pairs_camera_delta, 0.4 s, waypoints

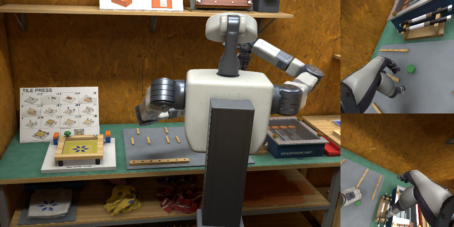R 347 -194 1841, -4 93 36, 4 -36 93, 96, tips 15 -12 123, 21 106 124, 4 106 125, -13 107 122, -28 104 102. L 223 120 1924, -12 94 33, -56 21 -80, 46, tips 15 -16 124, 24 -77 125, 7 -77 125, -10 -41 66, -21 -39 59. Base. Camera 869, 4 -93 -36

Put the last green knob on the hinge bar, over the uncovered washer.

R: position x=+0 y=+0 z=+0 | L: position x=+55 y=+19 z=+9 rotation rx=-0.1 ry=+5.4 rz=+2.2 grip=+1 thumb thumb_x=+0 thumb_y=+1 thumb_z=+0 index index_x=+0 index_y=+0 index_z=+0 little little_x=+1 little_y=+0 little_z=-1 | base forward=+0 left=+0 turn_left=+0.0
